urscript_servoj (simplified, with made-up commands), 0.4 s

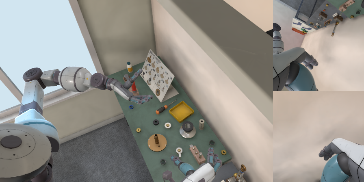R joints 62 55 -10 129 69 -76 89, 627 -201 575, 24 81 -54, 95 -30 -2, 119, tips 21 -14 152, 30 130 154, 6 130 155. L joints 29 80 -10 132 -35 8 -9, 631 246 531, 86 -29 41, 9 89 45, 119, tips 21 14 152, 30 -130 154, 6 -130 154. Torso joints 513. Camera 399 -511 1438, 15 62 -77, 90 -40 -15
right: servoj([1.0856, 0.9513, -0.1745, 2.2542, 1.2069, -1.3275, 1.5516])
right: rq_move(0)
right: set_thumb([0.021, -0.014, 0.152])
right: set_index([0.030, 0.130, 0.154])
right: set_middle([0.006, 0.130, 0.155])
left: servoj([0.4999, 1.3953, -0.1737, 2.3036, -0.6046, 0.1384, -0.1531])
left: rq_move(0)
left: set_thumb([0.021, 0.014, 0.152])
left: set_index([0.030, -0.130, 0.154])
left: set_middle([0.006, -0.130, 0.154])
set_torso([0.513])

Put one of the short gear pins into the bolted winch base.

right: servoj([1.0800, 0.9514, -0.1737, 2.2541, 1.2062, -1.3247, 1.5505])
left: servoj([0.5223, 1.1940, -0.3132, 2.2721, -0.2148, -0.2212, -0.0414])
left: set_thumb([0.021, 0.013, 0.152])
set_torso([0.515])
